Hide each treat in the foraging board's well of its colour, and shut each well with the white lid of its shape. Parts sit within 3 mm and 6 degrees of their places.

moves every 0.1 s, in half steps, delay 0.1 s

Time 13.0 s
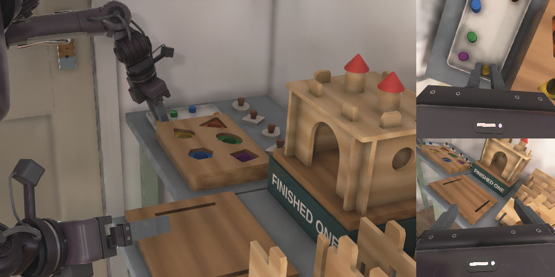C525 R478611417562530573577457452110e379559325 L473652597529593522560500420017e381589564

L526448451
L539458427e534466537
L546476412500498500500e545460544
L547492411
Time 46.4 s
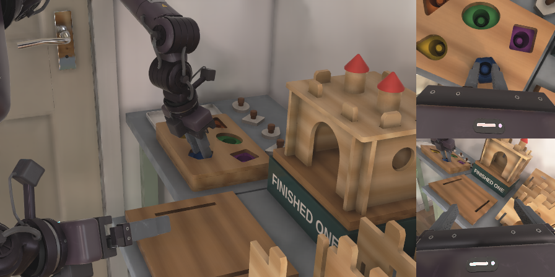C525 R478611417562530573577457452110e378559325 L499647543529592526566500425023e441549579

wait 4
L498498501
hold
hold
hold
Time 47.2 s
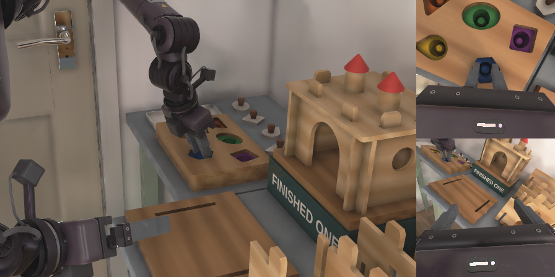C525 R478611417562530573577457452110e378559325 L499647543529592526566500425023e441549579

L500486502
L505476503500500500513
L531478516
L558488531500502500500
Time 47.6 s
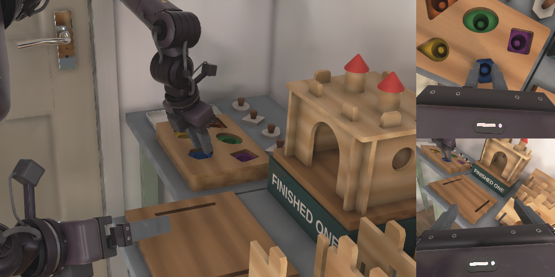C525 R478610417562530573577457452110e378559325 L502644544529592526566500425023e440549579

L579494538502506499500
L587496542502508499500
L587496542500508498500
L587496542500508498500
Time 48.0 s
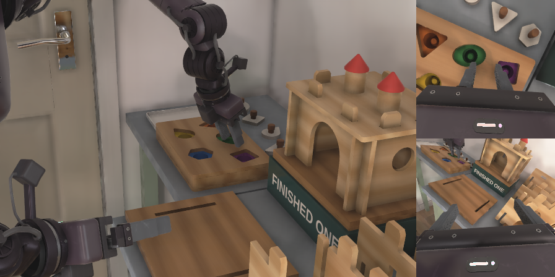C525 R478611417562530573577457452110e378559325 L521643553531592525562501422036e448542575

L579498540500508498500
L572498534500508498500e547478466
L557498528500508498500e538482470
L544498521500508498500
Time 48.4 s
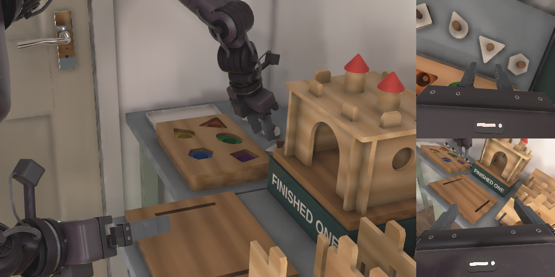C525 R478611417562530573577457452110e378559325 L537644561533591524557501418036e458537569

L529500515
L518502511500502498500
hold
hold
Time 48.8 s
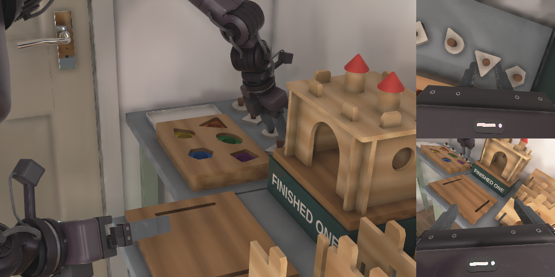C525 R478610417562530573577457452110e378559325 L542644564534591523556500417036e460537567

hold
L498498500
L498500500
L502508500
L507516504500502500500e520502484
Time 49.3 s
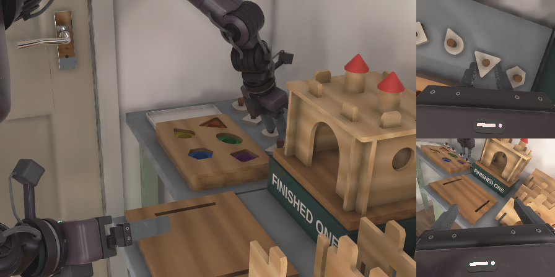C525 R478610417562530573577457452110e378559325 L543645564534591523556500417036e461537566

L509524506e526498478
L507528506500500498495e528506478
L502524500e521506482
L498516501e516502485
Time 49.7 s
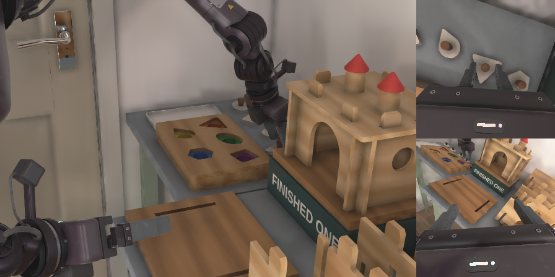C525 R478611417562530573577457452110e378559325 L544651565535591523555500416036e465537563

L498506500
L498500500500500500495
hold
L498498500500500500495
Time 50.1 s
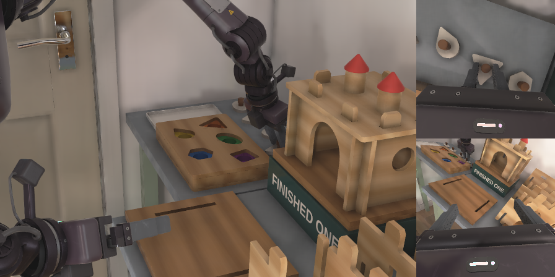C525 R478610417562530573577457452110e378559325 L544652565535591523555500417026e466537561

hold
L498496500500500500495
hold
L498498500500500500495
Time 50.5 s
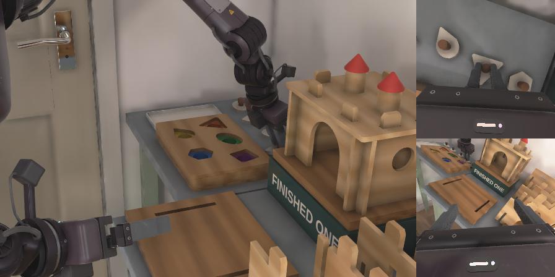C525 R478611417562530573577457452110e378559325 L544652565534591523555500417017e466537561

L496498499
L498494500
L498484500
L494470501
L480450507
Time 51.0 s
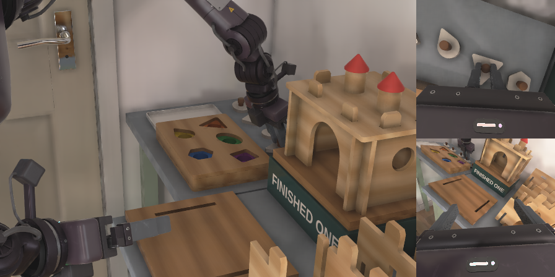C525 R478611417562530573577457452110e378559325 L544650565534591523555500416017e466537562

L465440516
L447454524
L433472531e415524560
L437484530e416544556
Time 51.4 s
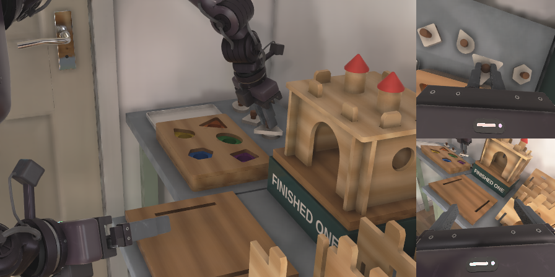C525 R478610417562530573577457452110e378559325 L536640569535591523555500416017e455533570

L452494519
L466496514e460522519
L469498511502500500500e475496508
L469496511
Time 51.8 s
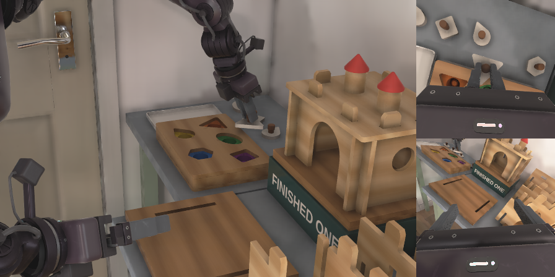C525 R478610417562530573577457452110e378559325 L526639573534591523555500416017e440542579

L466496514
L454498518
L438498524
L433498529
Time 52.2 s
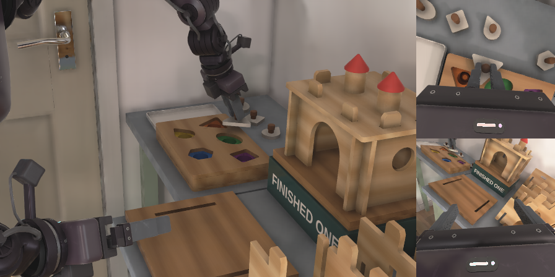C525 R478611417562530573577457452110e378559325 L518639577534591523555500416017e437532578

L440500526
L456504518
L475506510
L486508505
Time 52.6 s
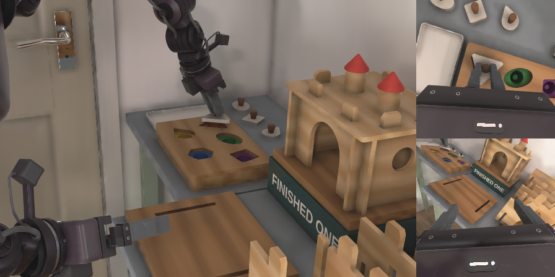C525 R478610417562530573577457452110e378559325 L507640582534591523555500416017e433521575

L494506501
L496504499
hold
hold
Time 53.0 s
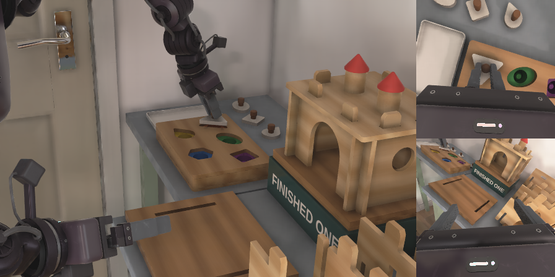C525 R478610417562530573577457452110e378559325 L506641582534591523555500416017e433521575

L499502498
L499506498
L498506500
L498508500
L496510499
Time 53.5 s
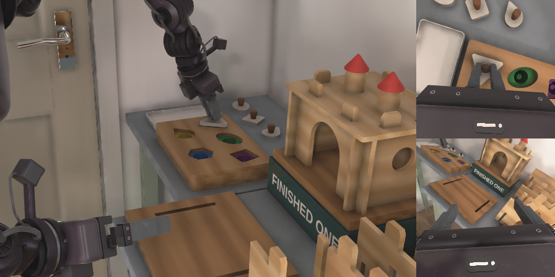C525 R478611417562530573577457452110e378559325 L506643582534591523555500416017e433523576

L498512500
L498508500
hold
hold
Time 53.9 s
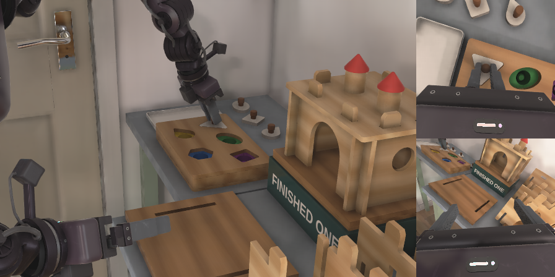C525 R478611417562530573577457452110e378559325 L506645582534591523555500416017e434524576

hold
L498498500500502500513
hold
hold
hold
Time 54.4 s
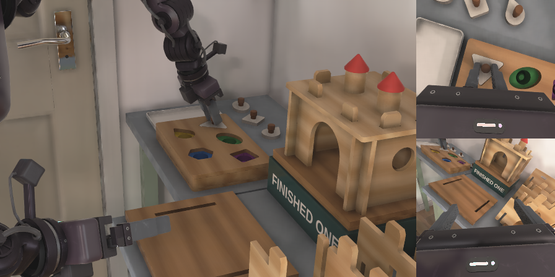C525 R478611417562530573577457452110e378559325 L506645582534591523554500416029e434524576

hold
hold
L498484500
L500470498500500498506
L510450500500506500500
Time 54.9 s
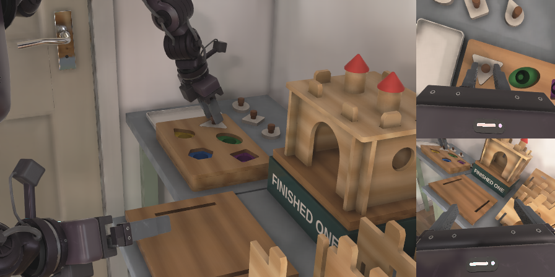C525 R478610417562530573577457452110e378559325 L506642582535591523554500416030e433522575

L526440502500514500500
L556450506500524500500
L582472510500530500500
L594490513500534502500
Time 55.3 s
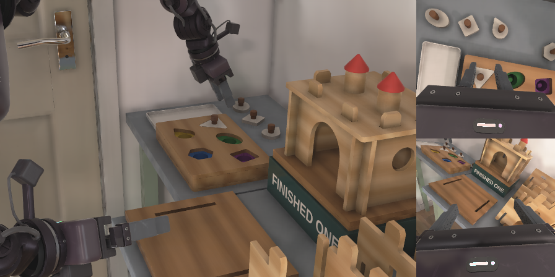C525 R477610417562530573577457452110e378559325 L518632583538591517539500408036e434521575

L592502512500534502500
L578518511500534500500e544558505
L558530508500534498500e543556500
L536538505500534498500e533544498
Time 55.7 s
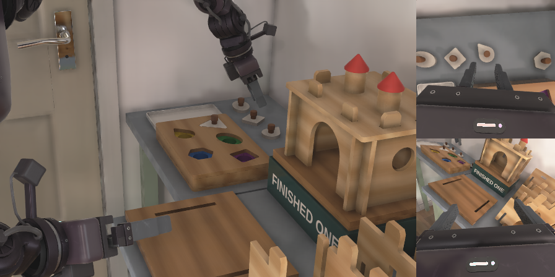C525 R478611417562530573577457452110e378559325 L536636586540592506514500401036e443533576

L518538502500532498500e531528493
L506530499500526500500e523512491
L501520496500518500500
L501508496
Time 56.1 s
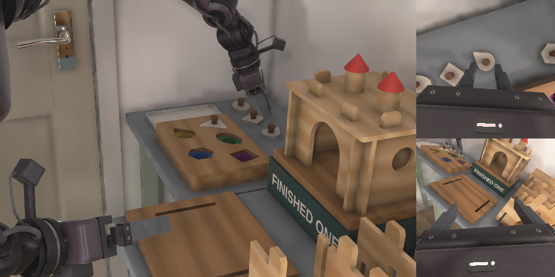C525 R478610417562530573577457452110e378559325 L539643586540592499496500400036e447537575

L499500498500502498500
hold
hold
hold
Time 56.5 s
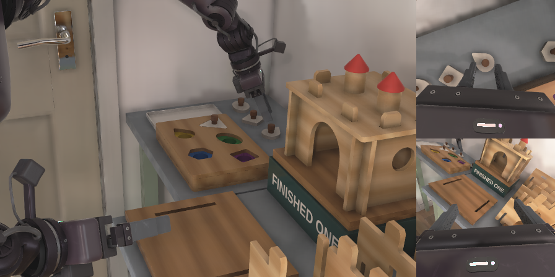C525 R478610417562530573577457452110e378559325 L539644586540591498494500400036e448538575

hold
hold
L497496497
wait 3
L504506501
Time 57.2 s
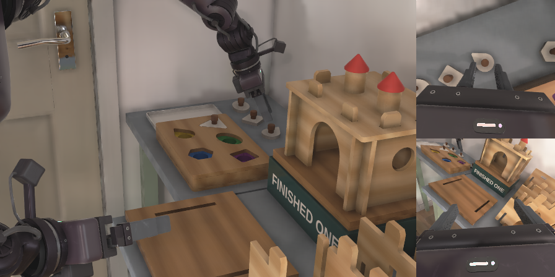C525 R478610417562530573577457452110e378559325 L539644586540591498494500400036e448538575

L508516500
L507526498500500502500
L506528499500500502495
L502524499
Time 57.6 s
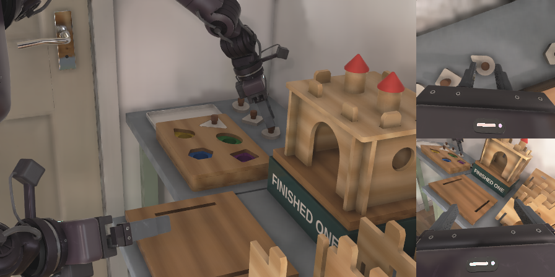C525 R478611417562530573577457452110e378559325 L541649586540592498494500400036e452539573

L499516498
hold
L498498500500500498495
hold
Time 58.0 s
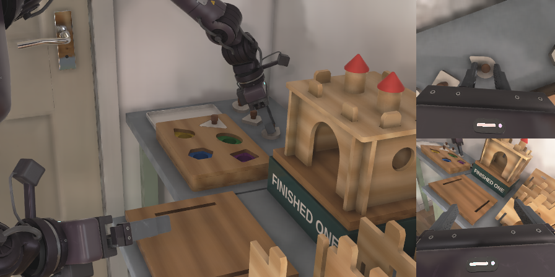C525 R478610417562530573577457452110e378559325 L541652586540592498494500400026e455541571

L496498499500500500495
hold
L496496499500500500495
hold
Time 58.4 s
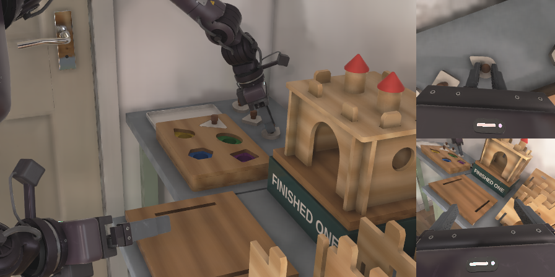C525 R478611417562530573577457452110e378559325 L541652586540592498494500400017e455541571

L499496498500500500495
hold
L498494500
L496482499500498500500
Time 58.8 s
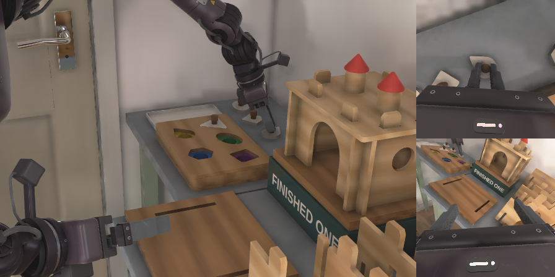C525 R478611417562530573577457452110e378559325 L541652586540592498494500400017e455541571

L492466498500494500500
L484454496500486498500e460492521
L475448492500478498500e446498528
L468448486500474500500e449494523
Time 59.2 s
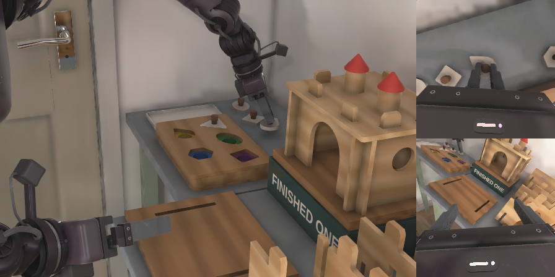C525 R478611417562530573577457452110e378559325 L539644586541591502504500400017e446539576

L463456483500474502500e464482512
L457468481500472500500e472466504
L453474482500470500500e481452495
L447476481500468500500e483450492
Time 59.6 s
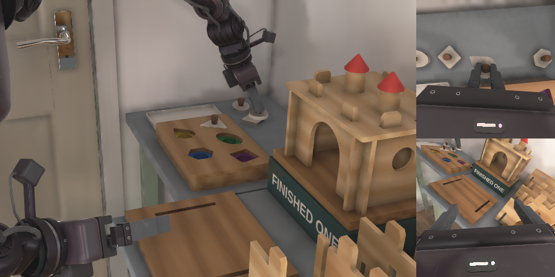C525 R478611417562530573577457452110e378559325 L530636582539592510525500403017e439532577

L428482474500458500500
L407486467500446500500
L396492462500440500500
L397496460500440502500
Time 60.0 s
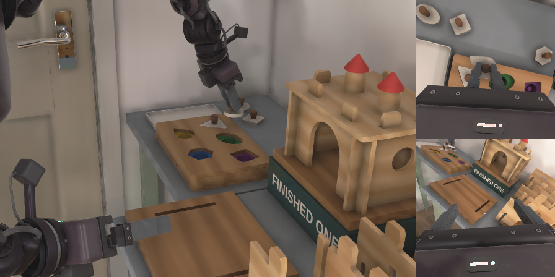C525 R478610417562530573577457452110e378559325 L512634575533591524559499419017e433522575

L402502464500440502500
L411508468500440502500
L428516474500444500500
L446524478500450500500
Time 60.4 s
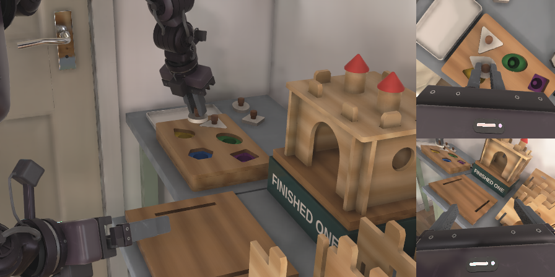C525 R478611417562530573577457452110e378559325 L493635568520592535588499452017e432523576

L468526488500466502500
L486522497500482502500
L494516499
L496508499
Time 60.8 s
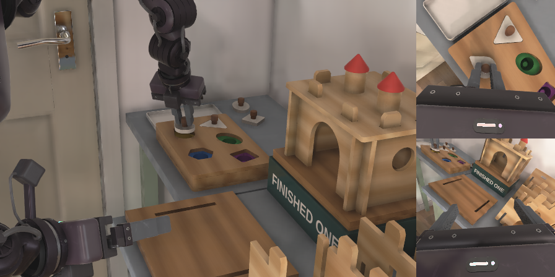C525 R478611417562530573577457452110e378559325 L489640567512592538595500468017e435530578

L498502500
hold
hold
hold
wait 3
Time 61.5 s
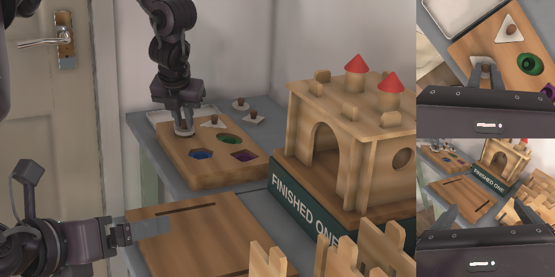C525 R478611417562530573577457452110e378559325 L489641567513592538595500468017e435532578

L498500500
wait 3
L498500500
L498504501500498498500
L498508501
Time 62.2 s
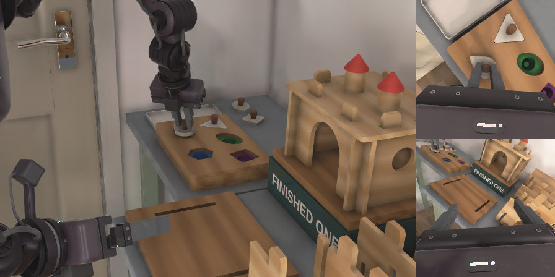C525 R478611417562530573577457452110e378559325 L489641566513592538595500468017e435532578

L498508500
L498510500
L498512500
L496508499
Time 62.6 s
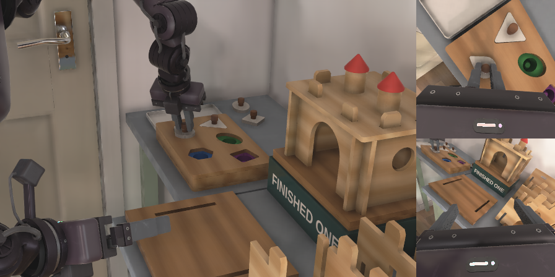C525 R478610417562530573577457452110e378559325 L489644567513592538595499469017e436534579

hold
hold
L498500500500500500513
hold
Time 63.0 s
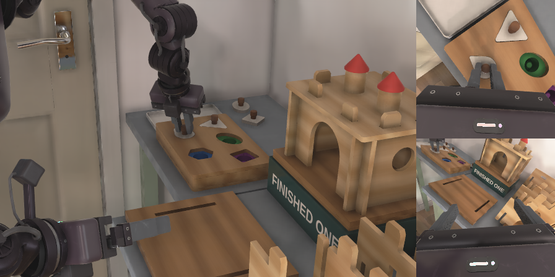C525 R478611417562530573577457452110e378559325 L489645567513592538595500469017e436535579

hold
hold
hold
hold
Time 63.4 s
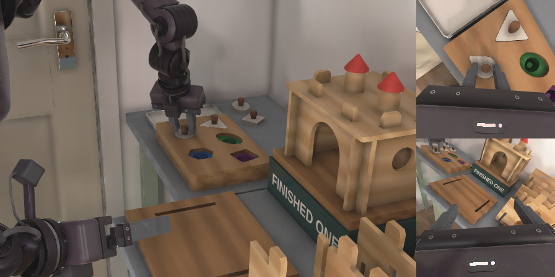C525 R478611417562530573577457452110e378559325 L489645567513592538595500469030e436535579

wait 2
L498480500
L498460501500500500506
L499436504500502500500
L502416509500506500500e477422478
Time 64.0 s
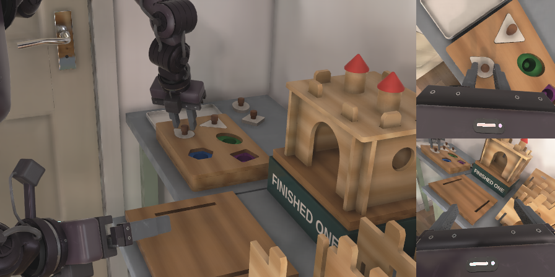C525 R478611417562530573577457452110e378559325 L489639567513592538595500468030e434528577

L509404521500510500500e465416473
L519406540500512500500
L534432564500514500500
L544462583502516500500
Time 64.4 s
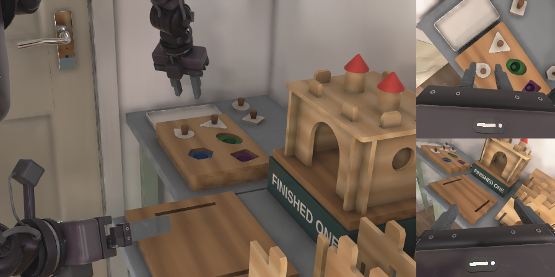C525 R478610417562530573577457452110e378559325 L491622572516592537593499462036e427514573

L549484594502516500500
L552494597500516498500
L553498595500516498500
L550500597502516499500
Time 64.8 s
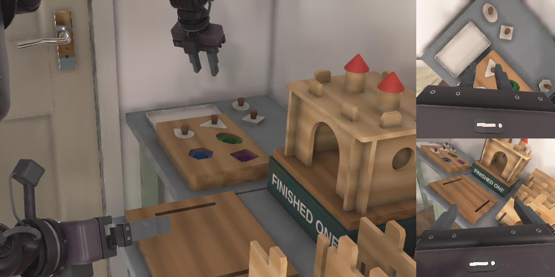C525 R478611417562530573577457452110e378559325 L502617591520591535587500452036e426513573

L551506595502516499500
L550518591500516498500
L547536586500516498500
L543554576502516499500
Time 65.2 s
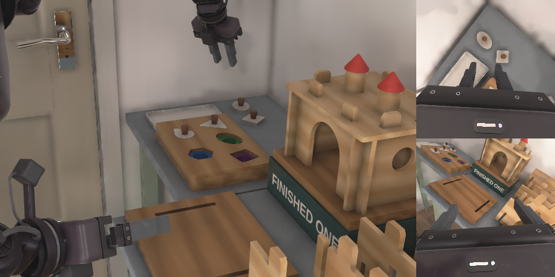C525 R478610417562530573577457452110e378559325 L514619612524591533581500441036e432521575

L533570560502516499500e538574511
L519580540502516499500e531574510
L509574521502514499500e521564507
L502560509500512498500
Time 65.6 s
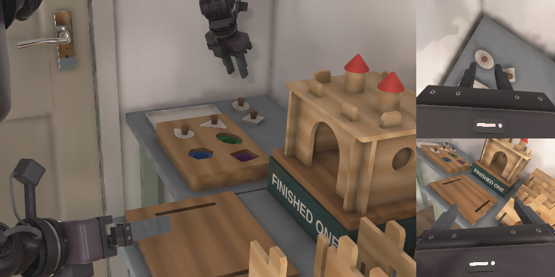C525 R478611417562530573577457452110e378559325 L522635627529591530572500430036e441539578

L498542501500508498500
L496526499500504498500
L499510498
L497502497
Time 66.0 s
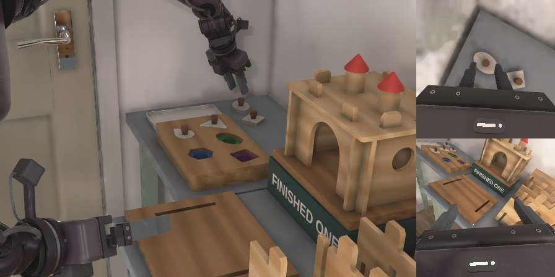C525 R478611417562530573577457452110e378559325 L523644628531591529568500427036e442544578

hold
hold
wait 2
L497494497
L495494495
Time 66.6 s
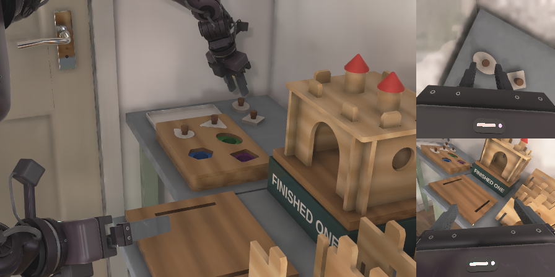C525 R478611417562530573577457452110e378559325 L523644628531590529568499427036e441544578

hold
hold
hold
L501506504
